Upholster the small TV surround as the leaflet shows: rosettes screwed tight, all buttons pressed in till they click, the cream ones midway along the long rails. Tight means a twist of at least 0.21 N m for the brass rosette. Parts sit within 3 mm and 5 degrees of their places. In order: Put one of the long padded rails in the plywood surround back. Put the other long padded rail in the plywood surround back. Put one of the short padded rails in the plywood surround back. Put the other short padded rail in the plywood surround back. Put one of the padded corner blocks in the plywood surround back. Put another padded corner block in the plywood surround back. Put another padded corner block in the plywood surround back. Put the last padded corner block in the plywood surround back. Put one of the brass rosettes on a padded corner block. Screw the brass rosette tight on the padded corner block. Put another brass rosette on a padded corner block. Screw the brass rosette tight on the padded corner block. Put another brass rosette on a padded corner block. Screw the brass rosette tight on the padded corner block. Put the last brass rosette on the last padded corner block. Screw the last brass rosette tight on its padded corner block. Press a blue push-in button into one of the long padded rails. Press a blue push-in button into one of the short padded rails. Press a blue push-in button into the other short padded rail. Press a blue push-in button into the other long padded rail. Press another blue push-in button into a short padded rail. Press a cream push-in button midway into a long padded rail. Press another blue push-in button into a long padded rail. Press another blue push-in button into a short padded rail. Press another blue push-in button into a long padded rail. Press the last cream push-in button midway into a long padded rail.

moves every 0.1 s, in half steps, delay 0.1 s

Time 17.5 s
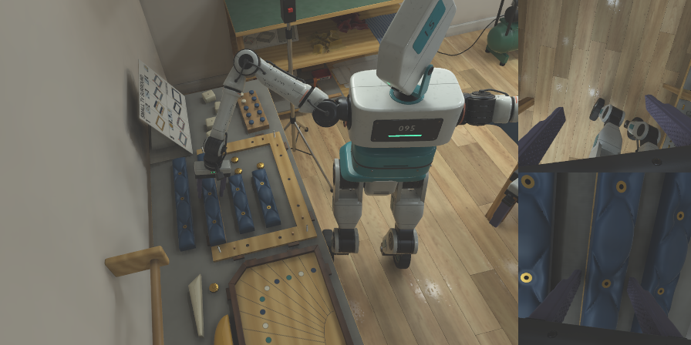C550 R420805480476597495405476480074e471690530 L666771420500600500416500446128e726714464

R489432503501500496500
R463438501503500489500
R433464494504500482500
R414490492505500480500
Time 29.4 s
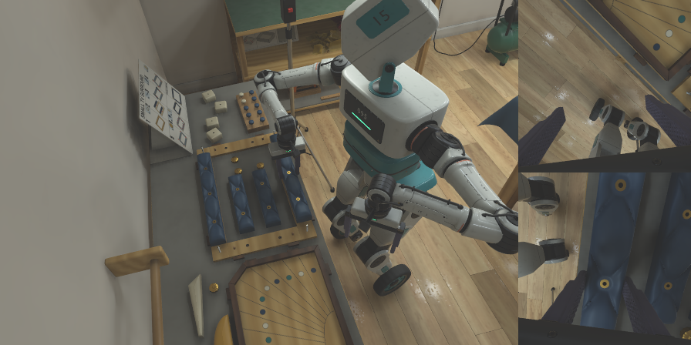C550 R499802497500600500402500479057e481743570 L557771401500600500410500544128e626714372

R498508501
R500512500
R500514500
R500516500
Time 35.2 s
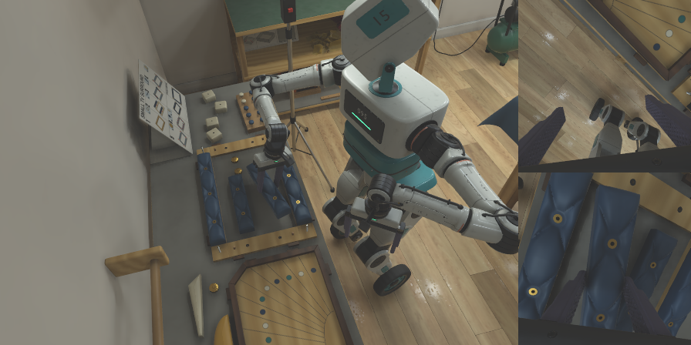C550 R478792473482598491416480451058e478736553 L557771401500600500410500544128e626714372

R494496479501462498500
R494498479501460498500
R493498473499452498500
R494498469499440498500
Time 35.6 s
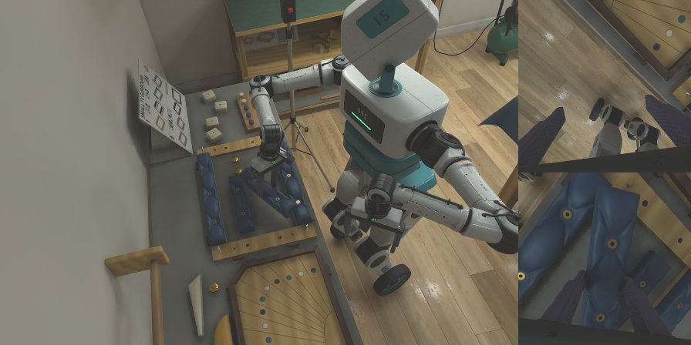C550 R477791468488598486436482426058e478735551 L557771401500600500410500544128e626714372

R492498463498430499500
R490498461496426499500
R490498461494424500500
R490498461492426502500
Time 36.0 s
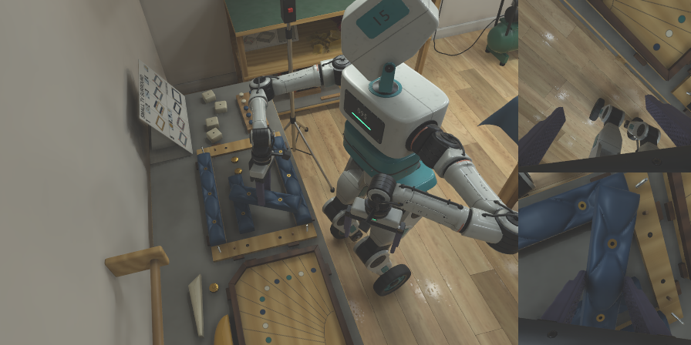C550 R475791460499598480484480403058e478735548 L557771401500600500410500544128e626714372

R491500467490436503500
R495500474492452502500
R496498486495474503500
R498498494
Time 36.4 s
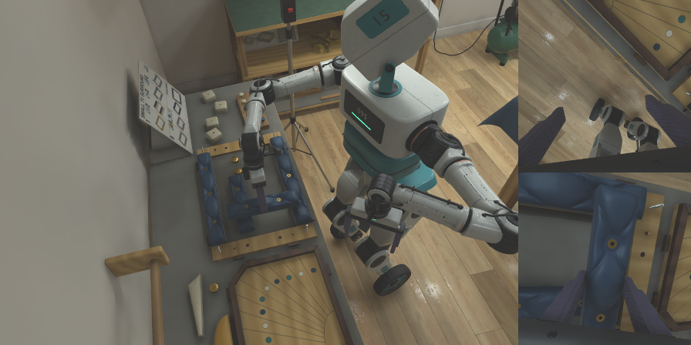C550 R473791454506597476520475405058e479735544 L557771401500600500410500544128e626714372

hold
hold
R500504475
R499506449
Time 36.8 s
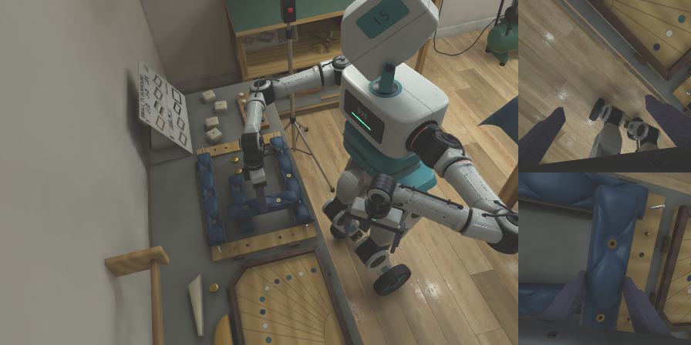C550 R473791452505597475520475405058e479735542 L557771401500600500410500544128e626714372

R499508434502498499500
R500508430
R499508428
R498510430
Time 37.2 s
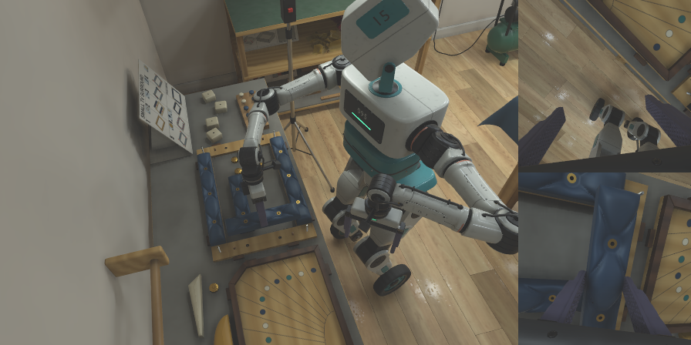C550 R473793437506597477521476405058e484734526 L557771401500600500410500544128e626714372

R497518443
R498528461
R499534480
R500534494
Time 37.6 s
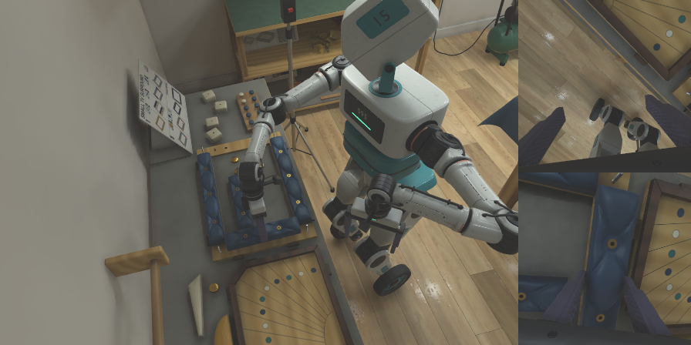C550 R473799428506597476521476405058e489736516 L557771401500600500410500544128e626714372

R500522500
hold
hold
R501504502
R500508500500502500500
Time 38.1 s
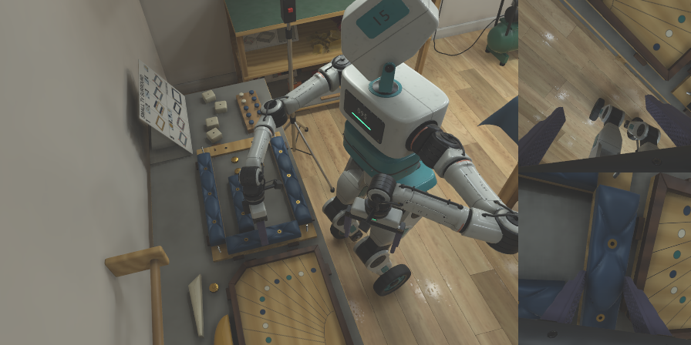C550 R473802427506597476521475405058e489737516 L557771401500600500410500544128e626714372

R498512501
R500514500
R500516500
R500514500
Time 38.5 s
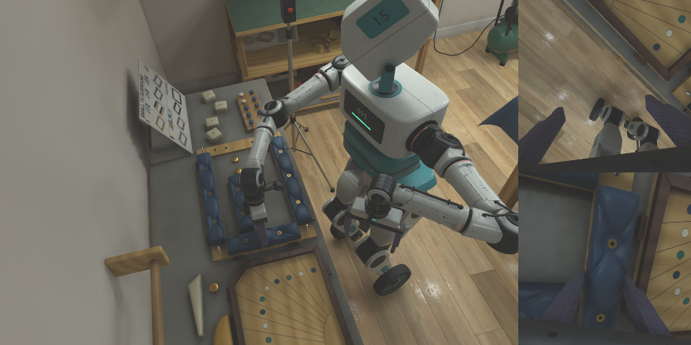C550 R473805428506597476520475405058e489739516 L557771401500600500410500544128e626714372

R500508500
hold
hold
R500504500500500500515
hold
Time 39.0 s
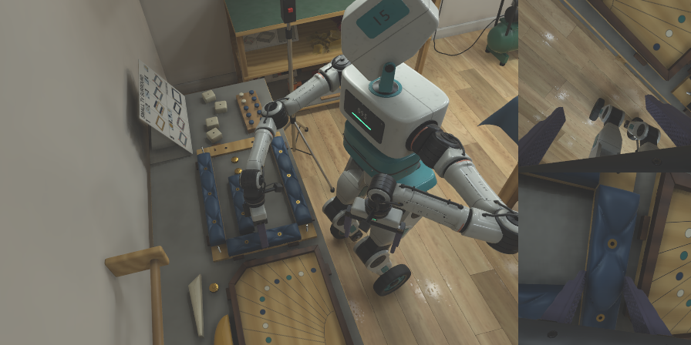C550 R473806427506597476520475405058e489739516 L557771401500600500410500544128e626714372

hold
hold
hold
hold
R498466509
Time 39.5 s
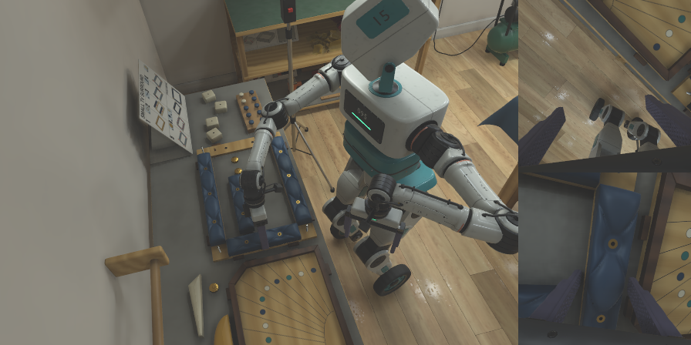C550 R473806427506597476520475405073e489739516 L557771401500600500410500544128e626714372

R495434520500502500500
R489428530503514497500
R485444537507526494500
R481464538508534492500
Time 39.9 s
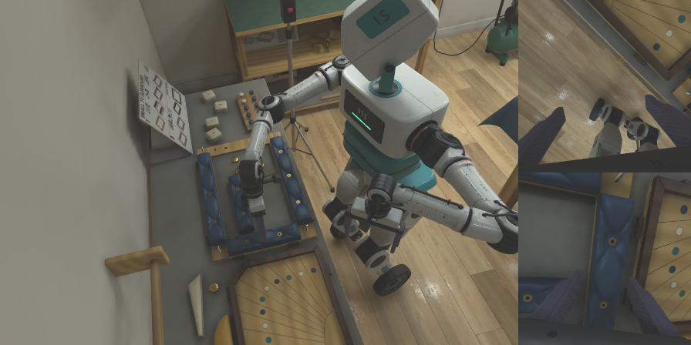C550 R471796431505597476516476404073e486734520 L557771401500600500410500544128e626714372

R480482541508540492500
R474490550512552491500
R465492563514566490500
R462496568514574490500
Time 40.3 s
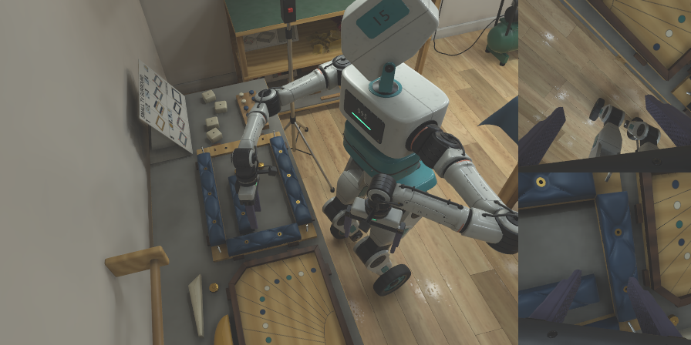C550 R466790443504598483476484404073e482731528 L557771401500600500410500544128e626714372

R462500568514576492500
R464502568515576494500
R464504568513574494500
R469506560512568497500
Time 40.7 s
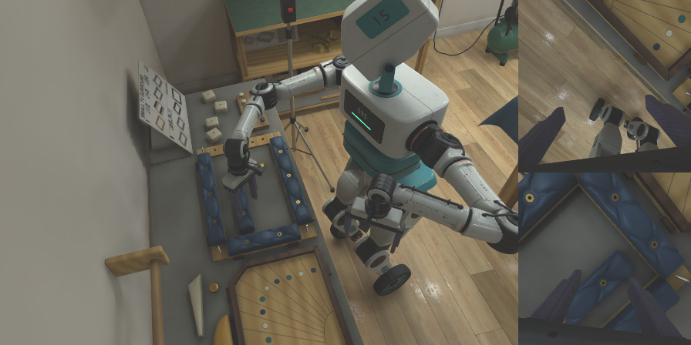C550 R458790456502600490432494427073e480730534 L557771401500600500410500544128e626714372

R472510551510558497500
R478514541508546500500
R481522536508538500500
R488536524506528500500
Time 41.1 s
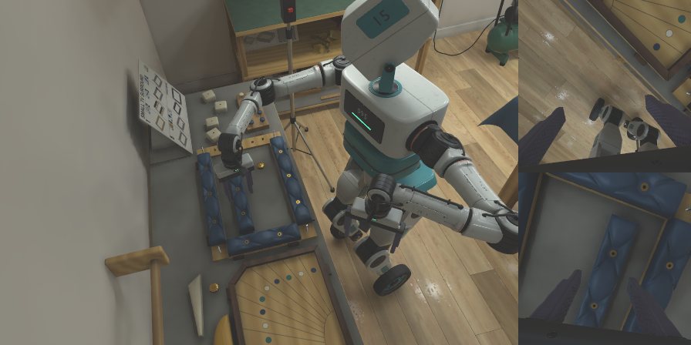C550 R452792469500600497405499467073e479731540 L557771401500600500410500544128e626714372

R492546515504518501500
R496530507
R499510502500502500500
hold
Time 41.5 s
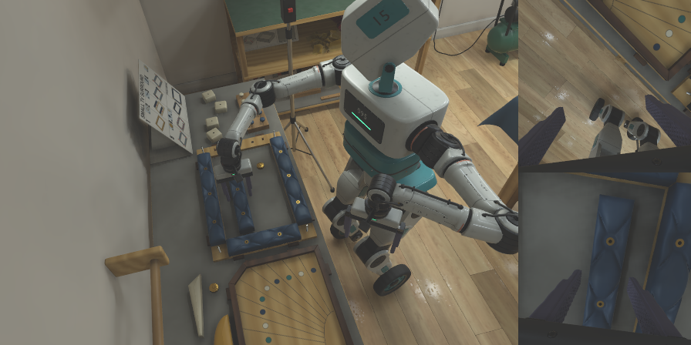C550 R450799472500600500402500479073e479734541 L557771401500600500410500544128e626714372

hold
R500516500
R499532498
R500538500
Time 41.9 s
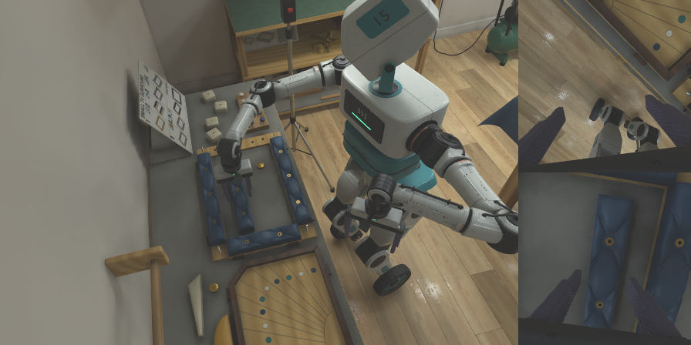C550 R450802472500600500402500479073e479735541 L557771401500600500410500544128e626714372

R500534500
R500526500
R500522500
hold
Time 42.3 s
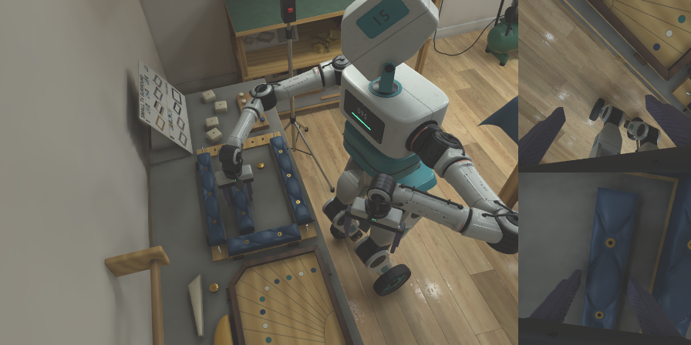C550 R450808472500600500402500479073e480738540 L557771401500600500410500544128e626714372

hold
R499500498498500501460
R500500500500500500460
R500500500500500500460
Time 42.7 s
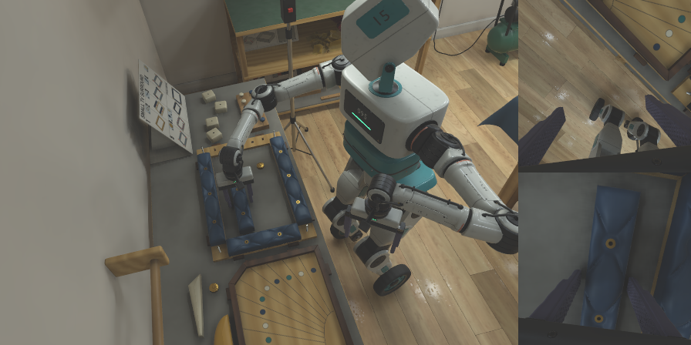C550 R450810471500600500402500479073e480739541 L557771401500600500410500544128e626714372

hold
hold
R501500502500500500460
R501500502500500500490
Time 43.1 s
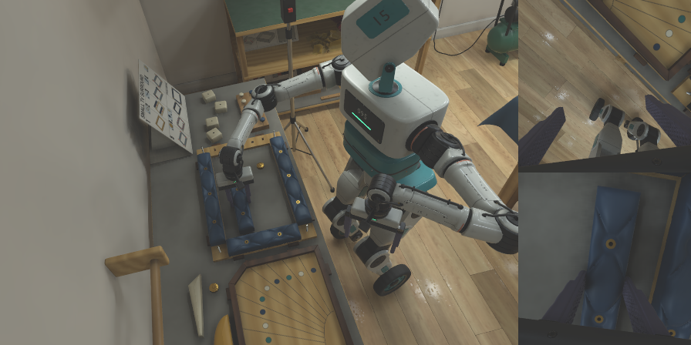C550 R450809471500600500402500479056e480739541 L557771401500600500410500544128e626714372

R500500500500500500490
R500500500500500500490
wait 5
R500468500
R501434502500502500500
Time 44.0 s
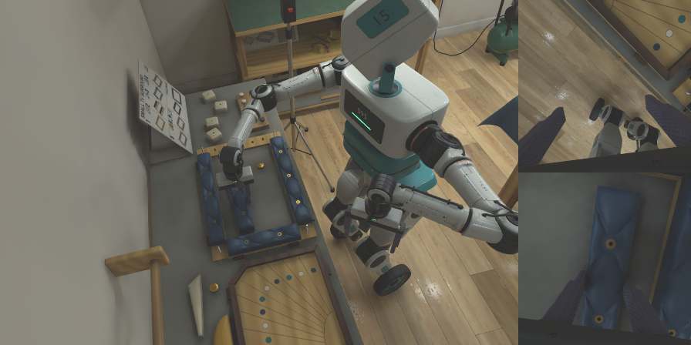C550 R450809472500600500402500479056e480739541 L557771401500600500410500544128e626714372

R499418513500510500500
R500424529500520500500
R501446541500530500500
R499470552501540498500
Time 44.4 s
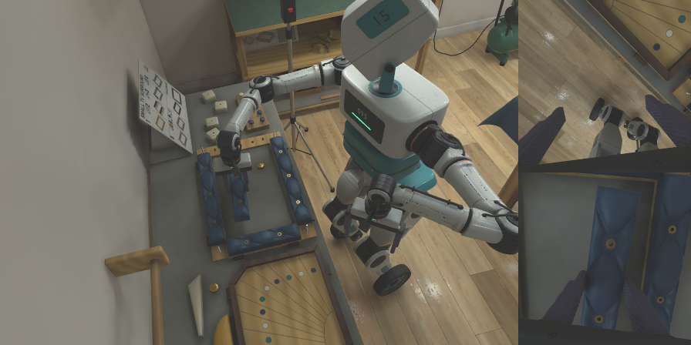C550 R450792477499600499400499493056e478731548 L557771401500600500410500544128e626714372

R499486573501554498500
R500490591500568500500
R500494599500574500500e508514593
R500496601501574498500e513510586
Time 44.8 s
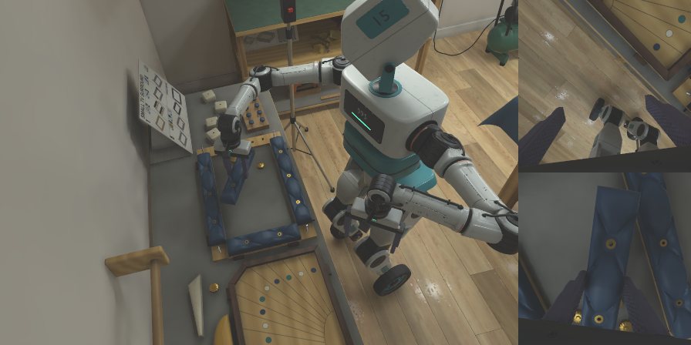C550 R450789496499600499409499541056e479732565 L557771401500600500410500544128e626714372

R500502599501574498500
R500504599499576498500
R500508601499576498500
R499508598502572499500
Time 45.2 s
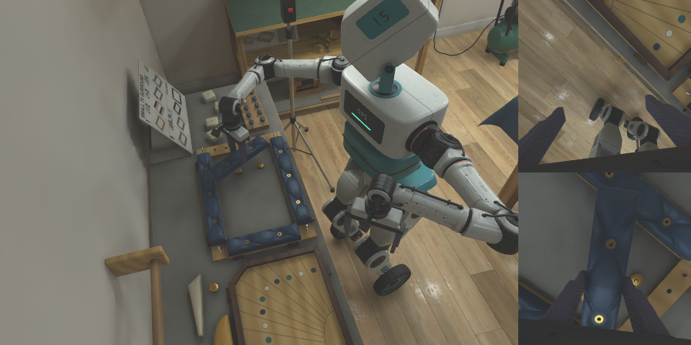C550 R450790518499600499446500584056e484733585 L557771401500600500410500544128e626714372

R499508581502560499500
R500506562502546499500
R501504535501526498500
hold
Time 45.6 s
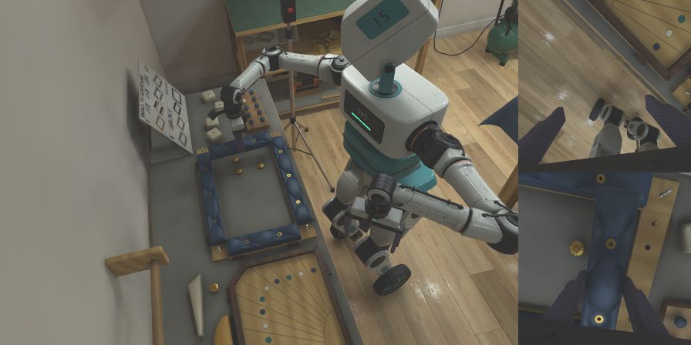C550 R450791532500600500478500598056e489732595 L557771401500600500410500544128e626714372

R500500500500500500500
hold
hold
R492504525
